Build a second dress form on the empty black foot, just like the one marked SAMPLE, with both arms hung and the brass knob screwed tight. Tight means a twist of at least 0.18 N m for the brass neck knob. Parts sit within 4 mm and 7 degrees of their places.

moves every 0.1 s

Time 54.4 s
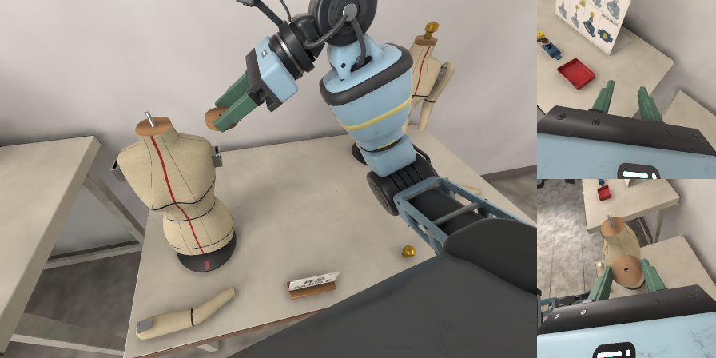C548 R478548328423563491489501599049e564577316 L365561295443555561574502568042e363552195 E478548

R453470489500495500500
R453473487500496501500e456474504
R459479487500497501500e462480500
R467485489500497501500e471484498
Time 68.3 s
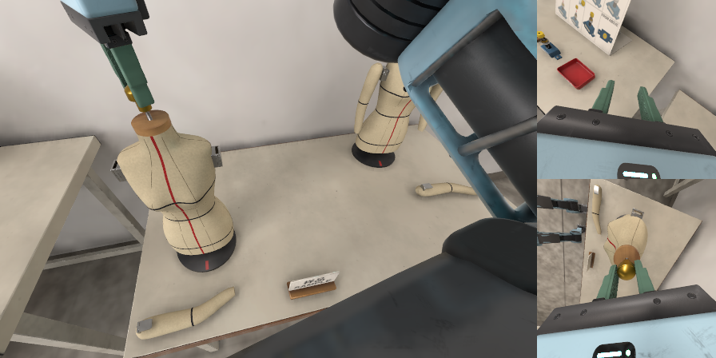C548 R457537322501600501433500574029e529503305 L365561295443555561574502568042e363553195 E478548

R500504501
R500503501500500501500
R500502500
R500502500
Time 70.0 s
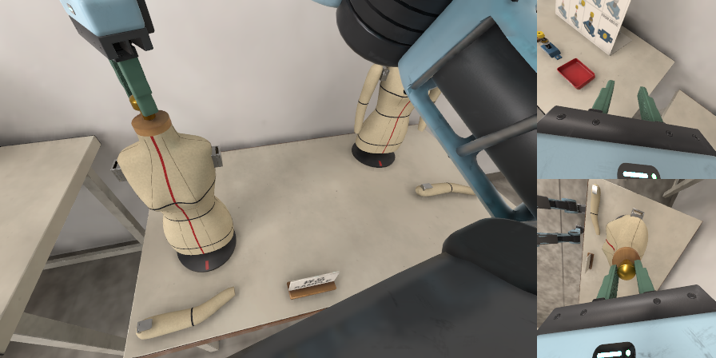C548 R457541322500600501433499574029e530504307 L365561295443555561574502568042e363553195 E478548

R500500500500512500500
R500500500500524500500
R500500500500536500500
R500500500500545500500
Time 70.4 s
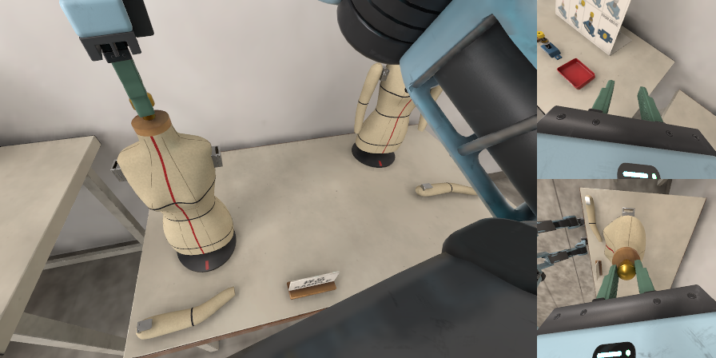C548 R456541322500600501460499592029e530503306 L365561295443555561574502568042e363553195 E478548

R500500500500550500500
R501500500500551501500
R501500500500551501500
R500500500500551500500e500491494
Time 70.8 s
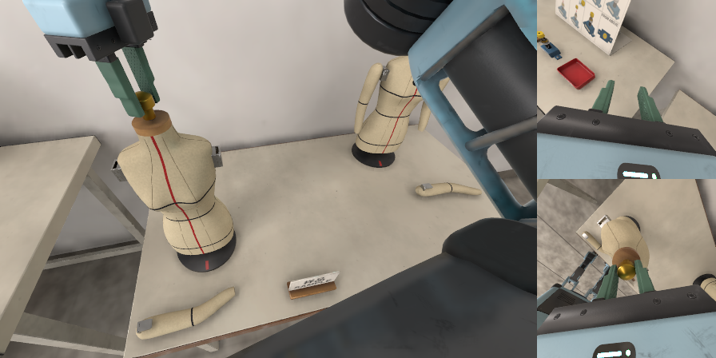C548 R457541322500600501533499594029e530501305 L365561295443555561574502568042e363553195 E478548

R500500500500551500500
R500500500500551500500
R501500500500551501500
R500501500500551501500
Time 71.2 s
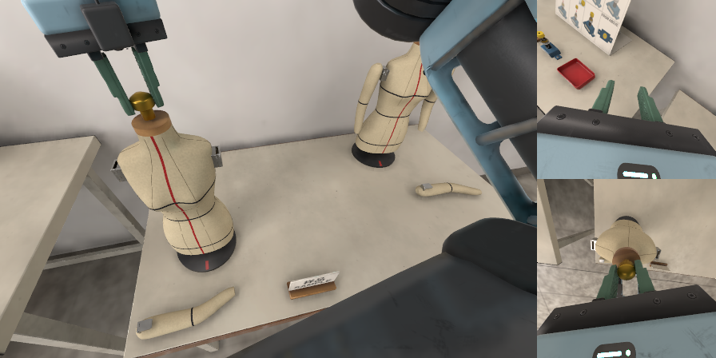C548 R456541322500600501584499555029e530498303 L365561295443555561574502568042e363553195 E478548

R500501500500552500500
R500501500499551500500e499491492
R500501500500551500500
R500501500500551500500
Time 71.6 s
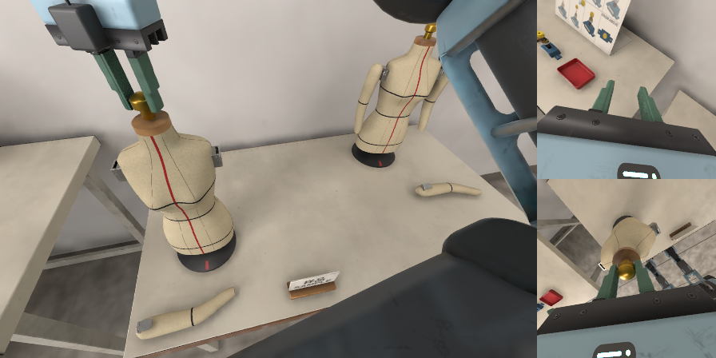C548 R456541322500600501596500472029e530494300 L365561295443555561574502568042e363553195 E478548

R500501500500551500500
R500501500500551501500
R500501500500550501500
R500501500500549500500
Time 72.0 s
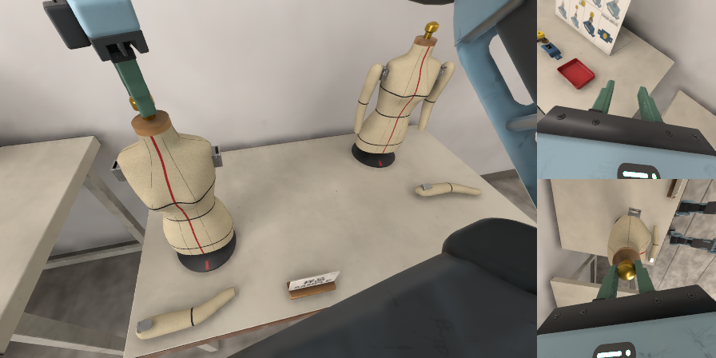C548 R456541322499600501551501414029e530491297 L365561295443555561574502568042e363553195 E478548

R500501500500542500500
R500501500500532500510
R500501500500518500508
R500501501500507500500
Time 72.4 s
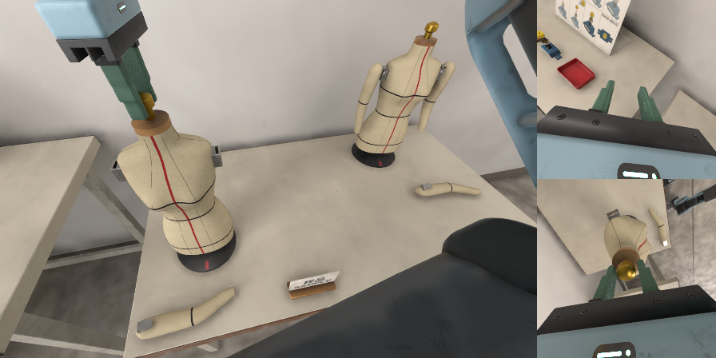C548 R456541322500600501506501400037e529489295 L365561295443555561574502568042e363553195 E478548

hold
hold
hold
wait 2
R500500500500487500500
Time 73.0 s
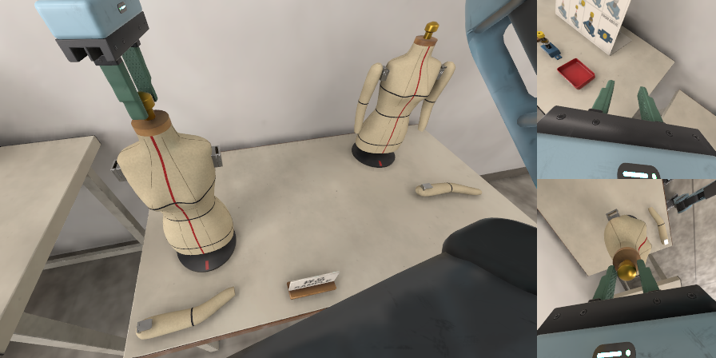C548 R456541322500600501504501400037e529489295 L365561295443555561574502568042e363553195 E478548

R500500500500474500500
R501500500500461500500
R500500499500451499500e501506506
R500500500500446499500
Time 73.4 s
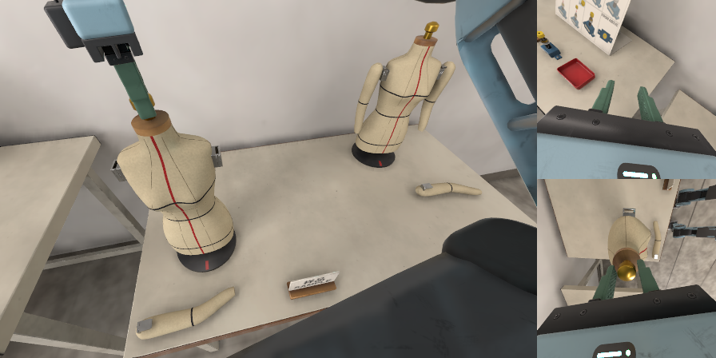C548 R457541322500600501546501411037e530491297 L365561295443555561574502568042e363553195 E478548

R500500500500446499500
R500500500500446500500
R500500500500446500500
R500500500500446499500
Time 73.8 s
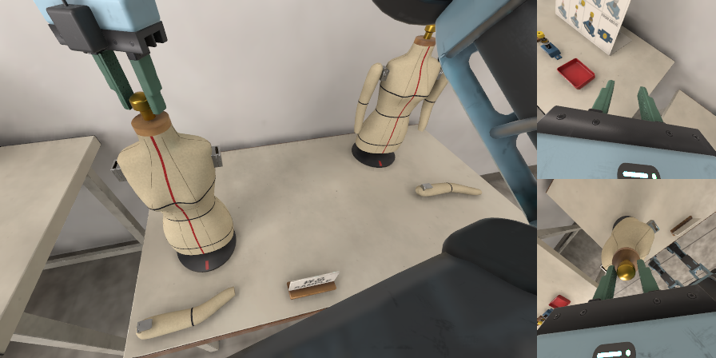C548 R457541322500600501596500472037e530495301 L365561295443555561574502568042e363553195 E478548

R500500500500446499500e499506504
R499500500500445499500
R500500500500446499500
R500500500500446500500
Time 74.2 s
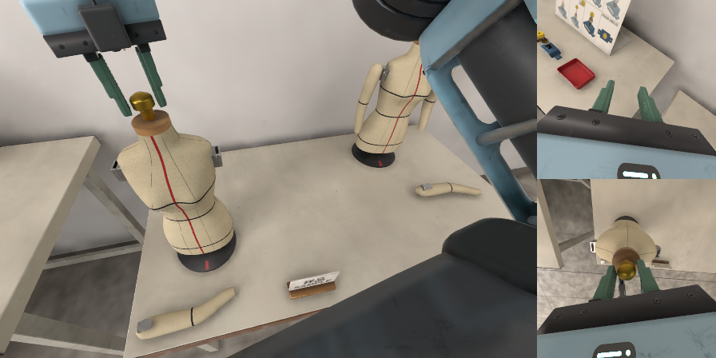C548 R456541322501600501587499550037e530498303 L365561295443555561574502568042e363553195 E478548

R500500500500446500500
R500500500500446499500
R500500500500447499500
R500501500500446499500e500505503
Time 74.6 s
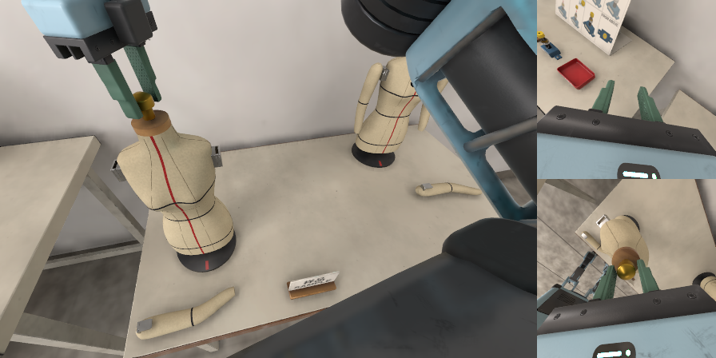C548 R457541322501600501515499599037e530502305 L365561295443555561574502568042e363553195 E478548

R500500500500446500500
R500500500500446500500
R500500500500446499500
R500500500500445499500
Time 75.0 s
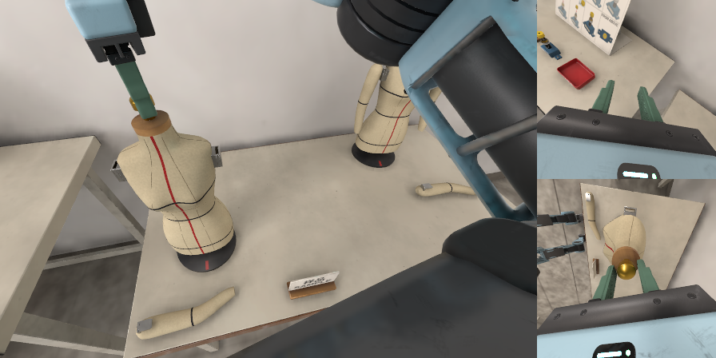C548 R457541323500600502448499585037e530505307 L365561295443555561574502568042e363553195 E478548

R499500500500446499500
R500500500500446499500
R500500500500446499500e500503501
R500500500500446500500
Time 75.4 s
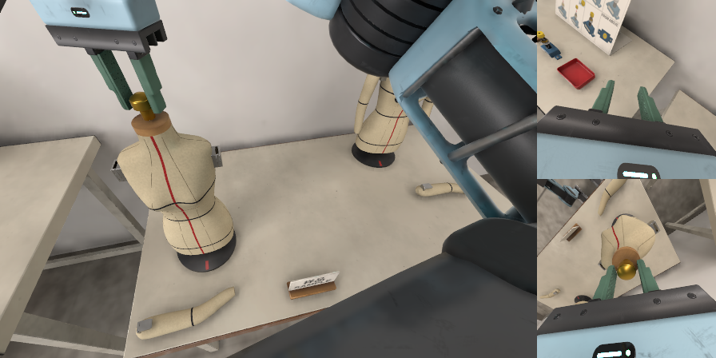C548 R456541322500600501401500512037e529507308 L365561295443555561574502568042e363553195 E478548

R500500500500446500500
R500501500500446499500
R500500500500447499500e500496498
R500500500500456499500
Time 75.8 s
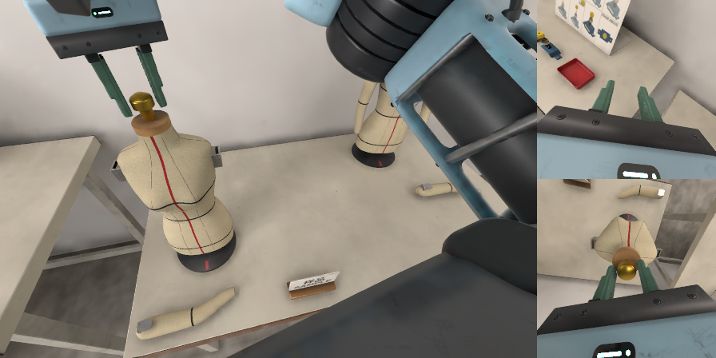C548 R456541322500600501422500438037e529508308 L365561295443555561574502568042e363553195 E478548

R500499500500467500488
R500500499500481500500
R500500500500493500500
R500500500500498500500
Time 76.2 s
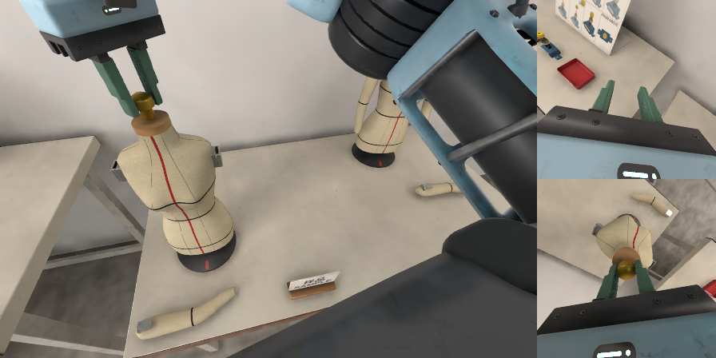C548 R457541322500600501446500416029e529508308 L365561295443555561574502568042e363553195 E478548

hold
hold
R500500500500512500500
R500500500500526500500
